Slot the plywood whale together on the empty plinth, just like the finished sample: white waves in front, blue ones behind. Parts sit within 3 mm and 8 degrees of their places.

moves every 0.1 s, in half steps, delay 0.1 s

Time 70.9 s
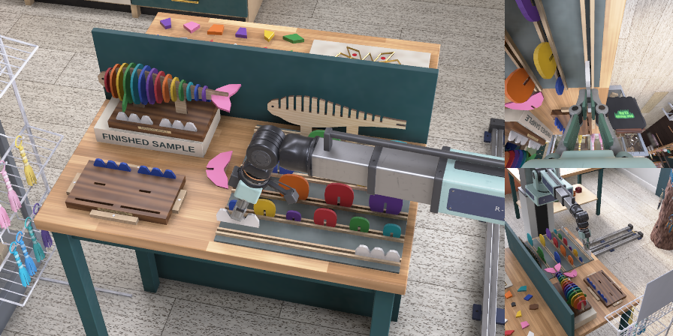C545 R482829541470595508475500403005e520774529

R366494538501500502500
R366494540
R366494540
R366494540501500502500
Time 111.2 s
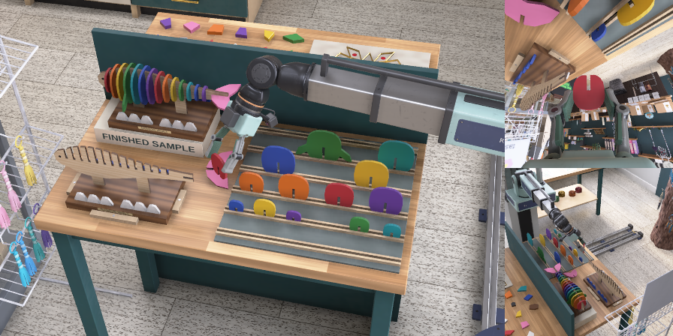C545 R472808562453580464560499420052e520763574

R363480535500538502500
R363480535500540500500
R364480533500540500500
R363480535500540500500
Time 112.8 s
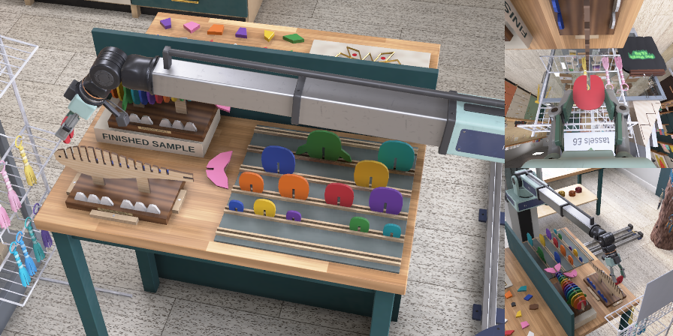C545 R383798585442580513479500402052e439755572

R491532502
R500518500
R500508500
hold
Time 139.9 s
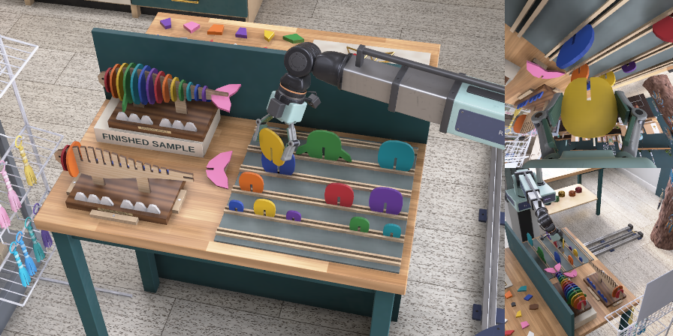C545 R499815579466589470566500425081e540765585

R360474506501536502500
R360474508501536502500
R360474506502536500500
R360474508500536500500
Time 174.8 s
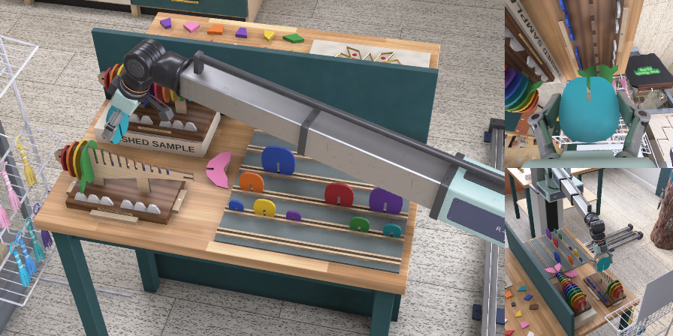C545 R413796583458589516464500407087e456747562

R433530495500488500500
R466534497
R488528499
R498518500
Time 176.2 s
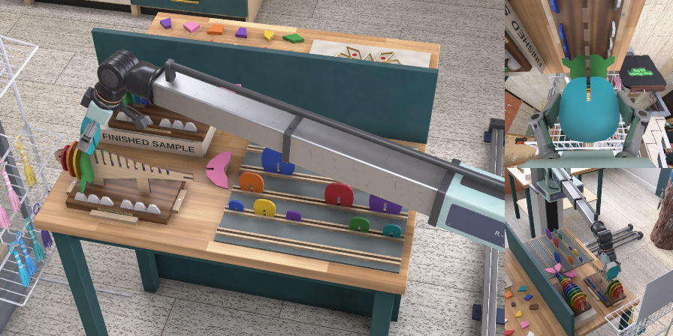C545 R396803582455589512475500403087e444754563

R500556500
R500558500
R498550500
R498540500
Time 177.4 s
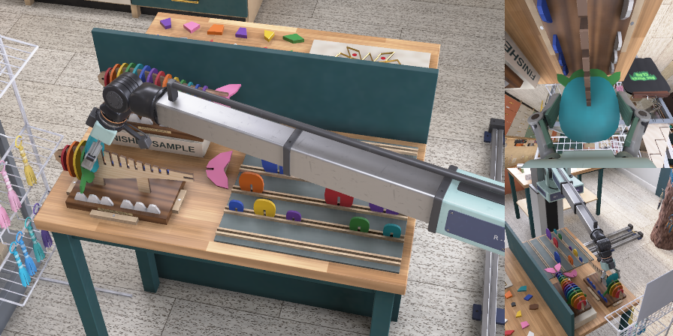C545 R396818582454588512475500403087e444768564

R498514501
R498526501
R498542501
R498550500
R498550500
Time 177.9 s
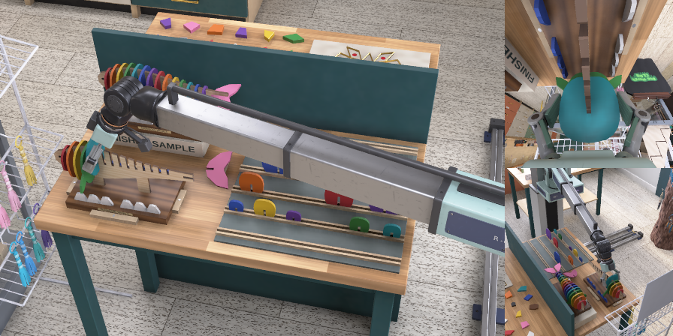C545 R396820582454588512475500403087e444770564

R498542500
R498530501
R498520501
hold
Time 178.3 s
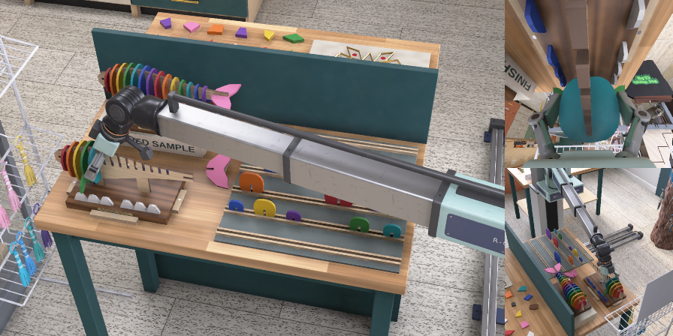C545 R396827582454588512475500403087e444776563

hold
hold
R500502500
hold
hold
hold
R500500500
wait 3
R500500500500500500510
hold
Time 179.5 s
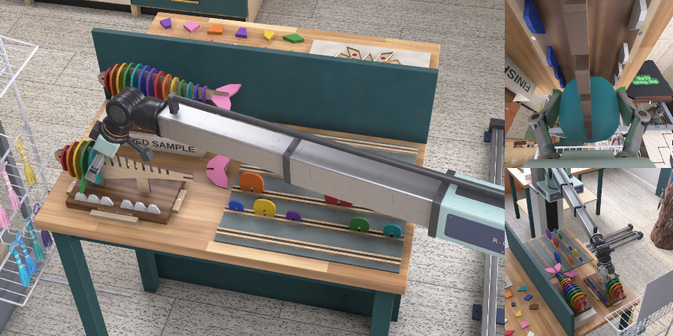C545 R396828582454588512475500403087e444777563

hold
hold
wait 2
R500488500
R498472501
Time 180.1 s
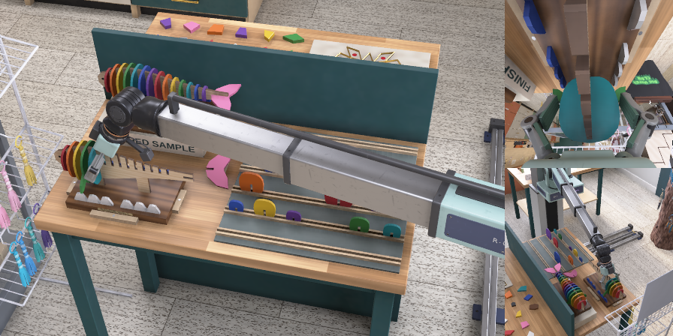C545 R396828582454588512475500403096e444777563

R498444501
R504422501500498500500
R526418503500490498500
R555430504500480498500
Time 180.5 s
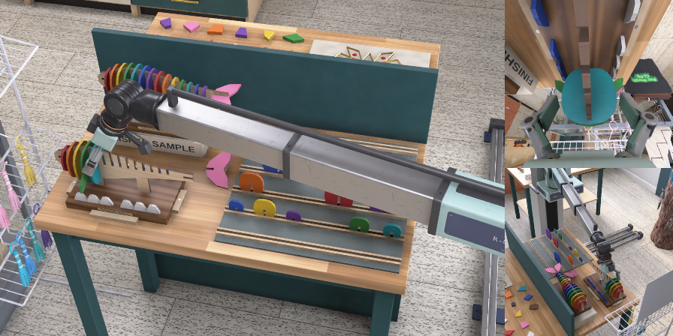C545 R396820582454588512475500403096e444770564

R579456506500468498500
R595476508499460498500
R601492507499456498500
R603498508499454496500
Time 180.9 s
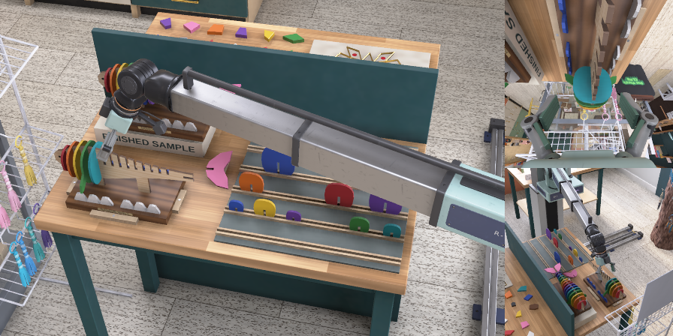C545 R407811583454589505490501401096e454762567

R605500508501452496500
R606502506501452496500
R606502506500452498500
R604502506499454498500
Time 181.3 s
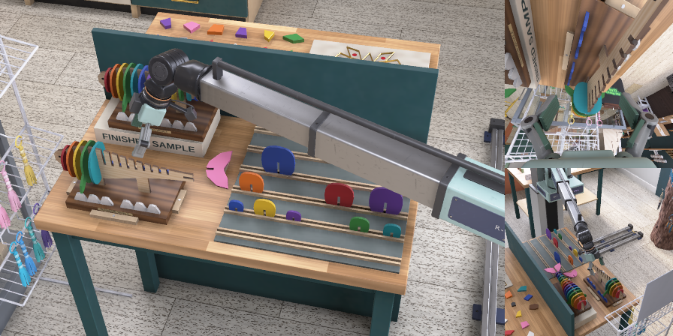C545 R424811584456590493516501401096e470761574

R603502508499454496500
R603502508501454496500
R605502508501452496500
R605502508501452496500
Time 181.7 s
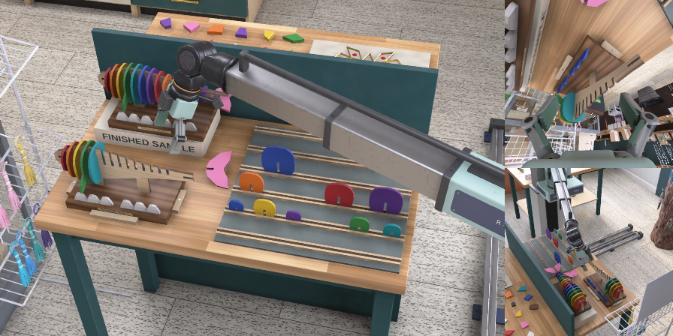C545 R441811585461590482542500409096e483761580

R605502508501454496500
R605502508501454496500
R605502508503454497500
R605502508502452499500
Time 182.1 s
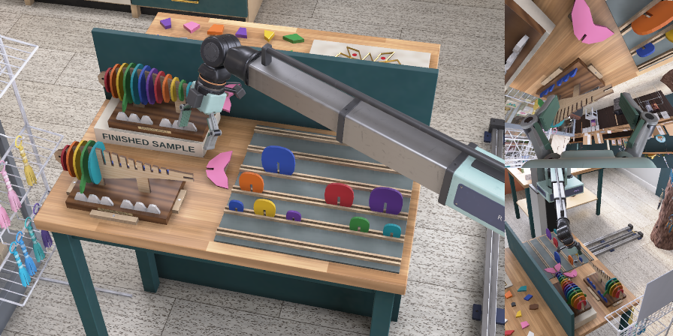C545 R458812586468591473564500423096e495761585

R605502508502452499500
R606502506502452499500
R606502506503454497500
R607502509503454497500
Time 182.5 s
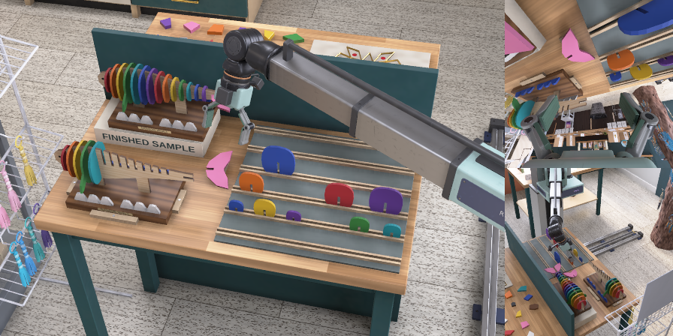C545 R474812587476592468581501441096e507761589

R605504508503458497500
R605508510500462498500
R597518508500470498500
R587530508500478498500
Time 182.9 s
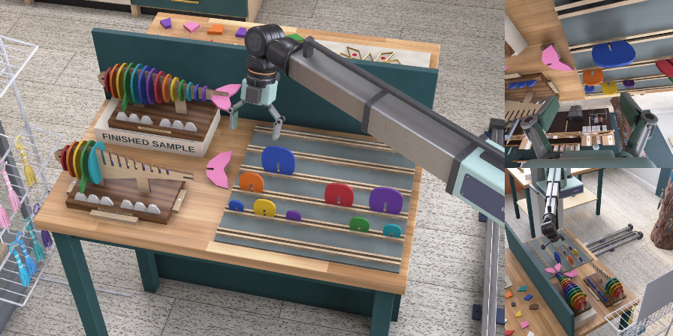C545 R491812589486592465593500463096e518761591

R561538505
R534540503
R514532502
R504520501
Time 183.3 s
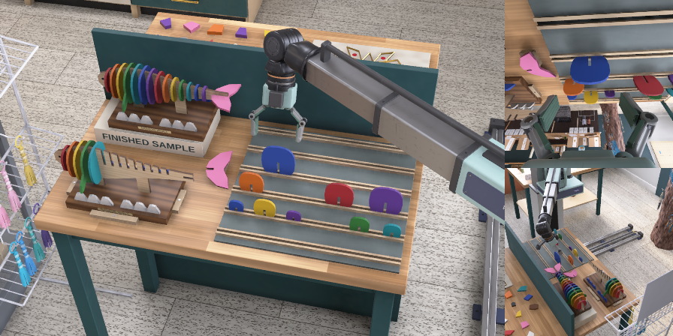C545 R505818590490593463597500475096e527766592

hold
hold
hold
R500516500
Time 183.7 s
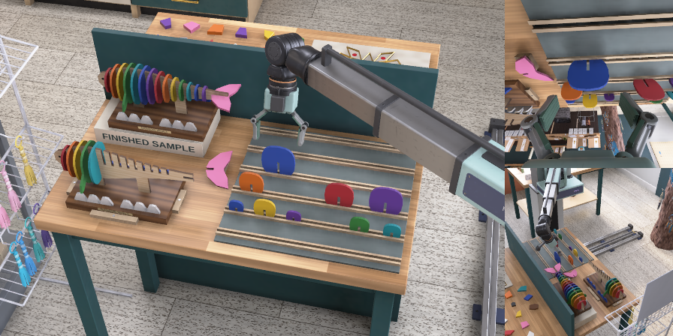C545 R505820590491593463597500475096e527768592

R500534500
R500552500
R500564500
R500568500
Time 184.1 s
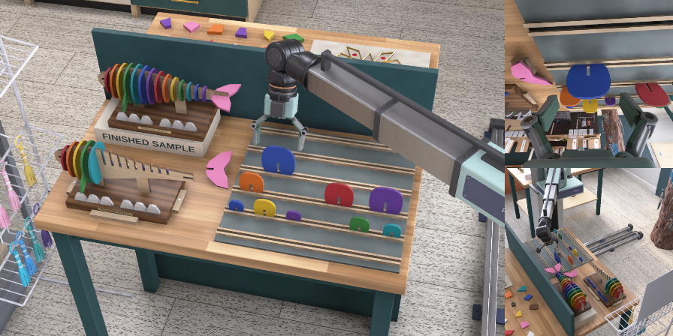C545 R505826590491593463597500475096e527772592

R500568502
R500558500
R500542500
R500524500
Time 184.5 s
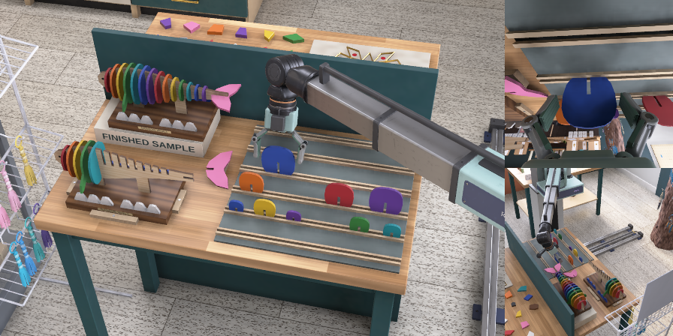C545 R505836590491593463597500475096e527781592

hold
hold
R500500500500500500460
R500498500500500500460
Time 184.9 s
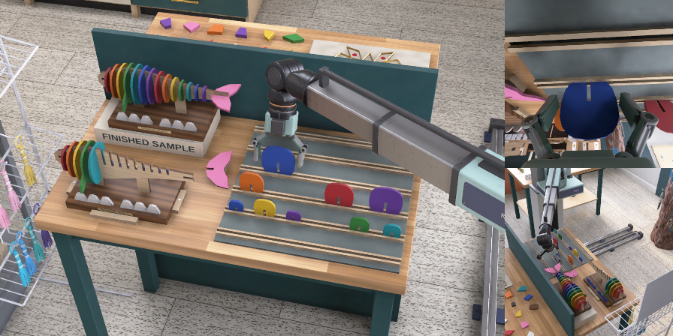C545 R505839590491593463597500475096e527784592

R500498500500500500460
R500500500500500500460
R500502500500500500490
R500500500500500500490
R500500500500500500490
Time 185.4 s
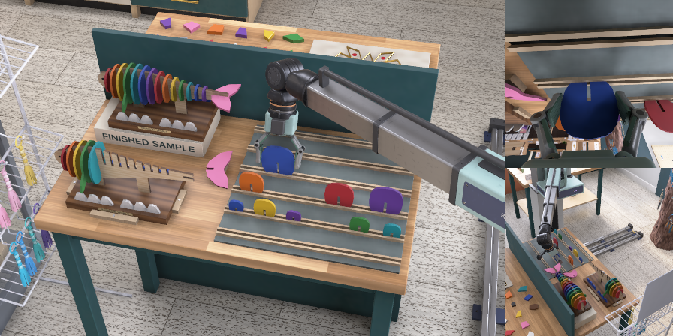C545 R505838590491593463597500475083e527784592

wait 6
R500484500
R496468499
R478448498500510500500
R454438494500520500500
R430438492500532500500
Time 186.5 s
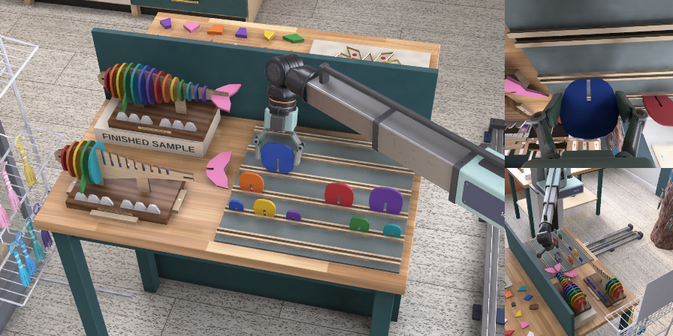C545 R504834590490593464596500474083e527780592

R413446492500540500500
R404456490500544500500
R399462491500546502500
R399464491500548502500
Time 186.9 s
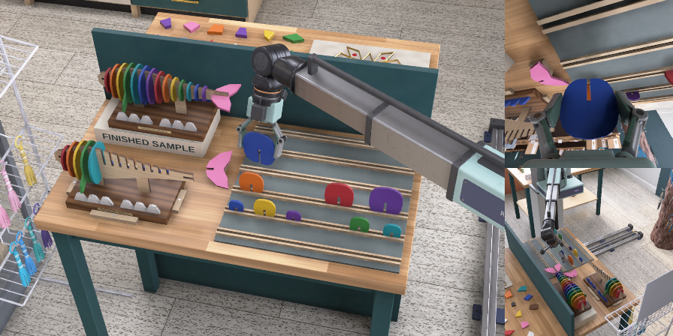C545 R492825589484593466589499455083e518772590

R400466489500548502500
R399466491500548500500
R399466491500546500500
R399466491500546500500
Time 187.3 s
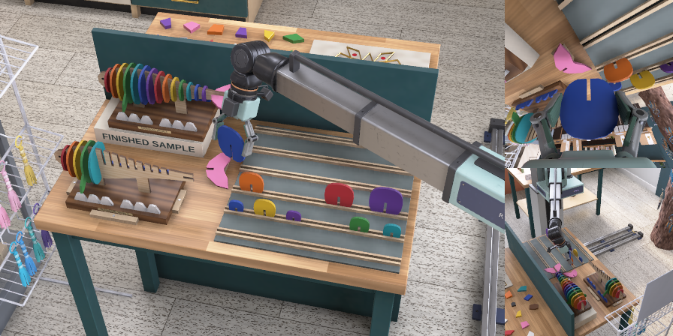C545 R477820587476593471576500435083e508767586

R401466491500546502500
R402466489500548502500
R401466491500548500500
R399466491500548500500
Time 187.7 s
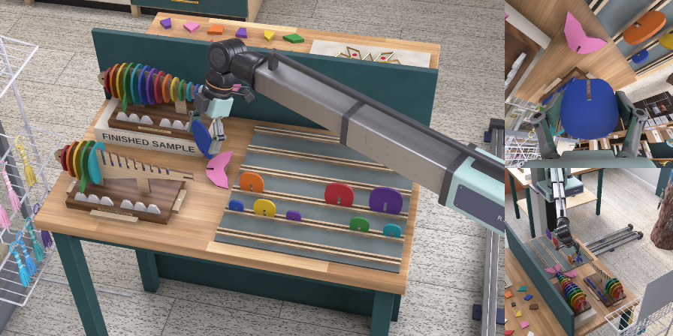C545 R459814586468593479554499416083e496762582

R399466491502548500500
R399466491502546500500
R401466491502546500500
R401466491500546500500
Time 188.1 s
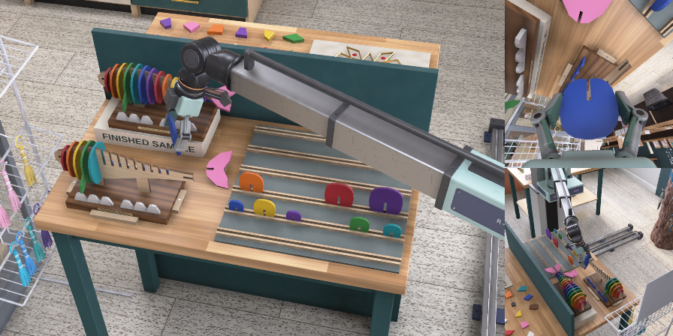C545 R442808584464593489529500404083e483757576

R401466491500548502500
R402464489500548502500
R401466491500546502500
R399466491500542500500
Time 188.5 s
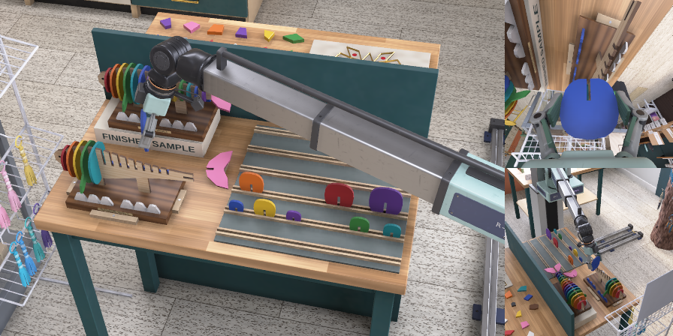C545 R426803583463593499502500400083e468752570

R401472491500538500500
R404484490500530500500
R411498492502522500500
R436514494
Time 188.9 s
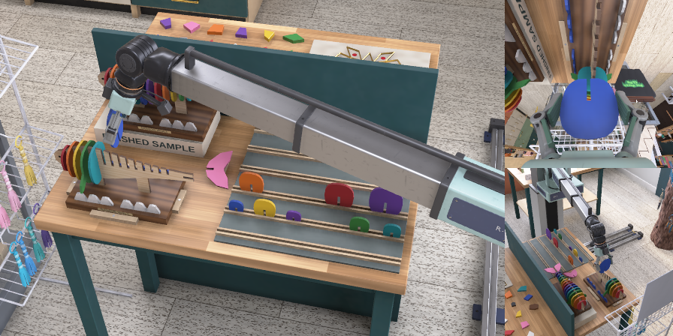C545 R409798581463593507480500402083e452747565

R462526496
R486526498
R496520499
hold
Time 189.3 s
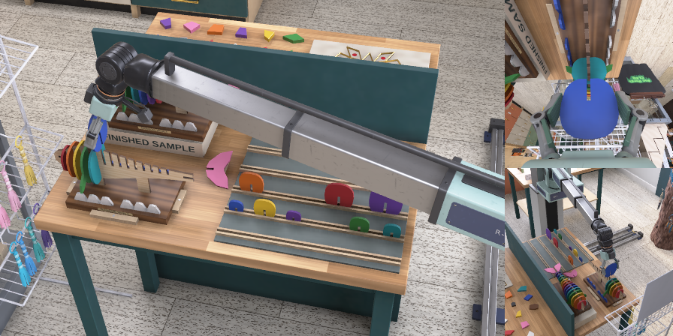C545 R401801581464593510475500403083e444750563

hold
hold
R502504500498502500500
R502512499
R502526499
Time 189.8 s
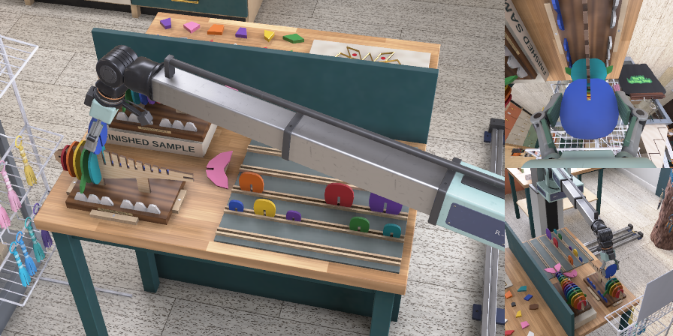C545 R401802581464593510475500403083e444751563

R502538499
R500548500
R500554500
R500556502
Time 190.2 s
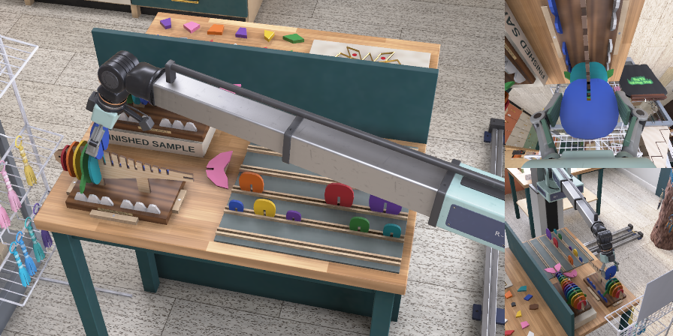C545 R401807580464593510474500403083e444756563

R498554501
R498542501
R500532500
R504522499
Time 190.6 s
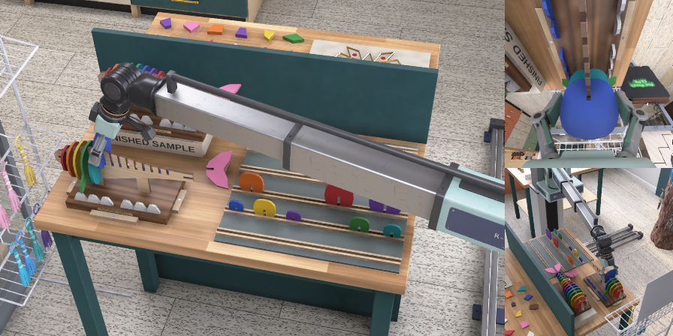C545 R401814581464593510474500403083e444762564

R507514498
R502512500
R496514501
R493516502
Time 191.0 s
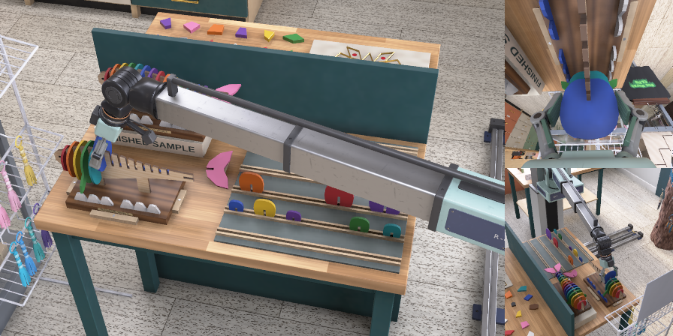C545 R401816580463592510474500403083e444764563

hold
R496510501
hold
hold
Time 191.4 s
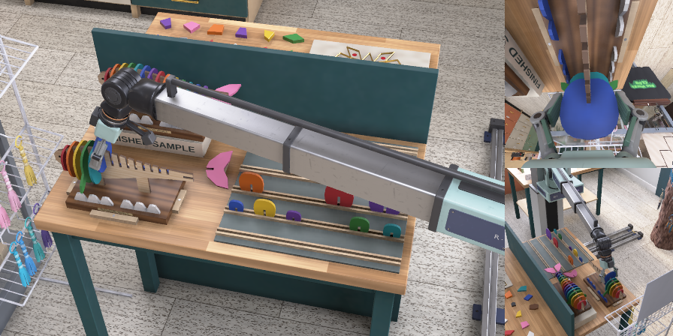C545 R401817581464593510474500403083e444765564

R498518500
R500532500
R500546500
R500550500
R500548500
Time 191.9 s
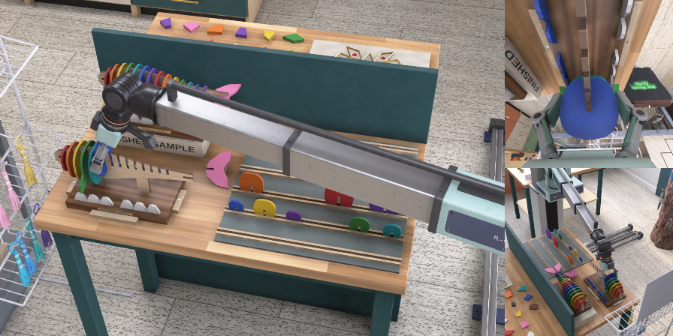C545 R401821581464593510474500403083e444768563

R500542500
R500532500
R500522500
hold
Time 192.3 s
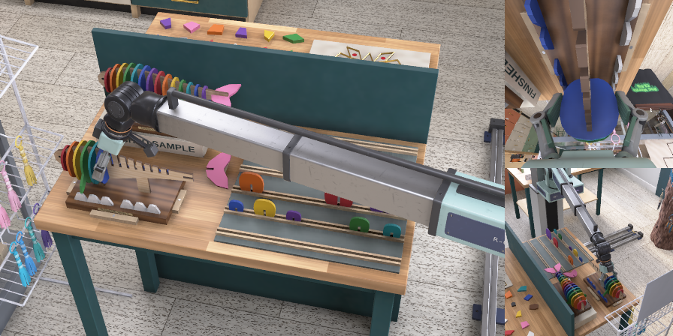C545 R401827581464593510474500403083e444773563

hold
hold
R500500500
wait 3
R500502500500500500512
hold
hold
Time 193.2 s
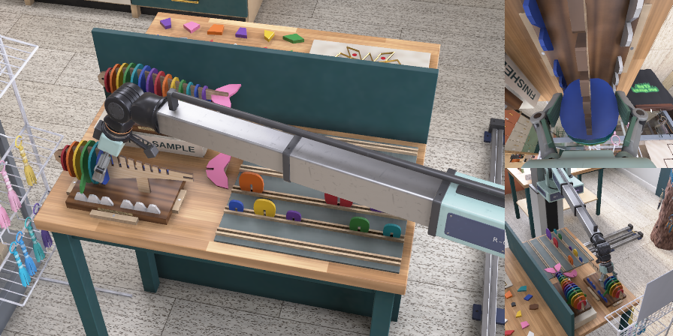C545 R401827581464593510474500403083e444774563

hold
hold
hold
R500486500
R500470500
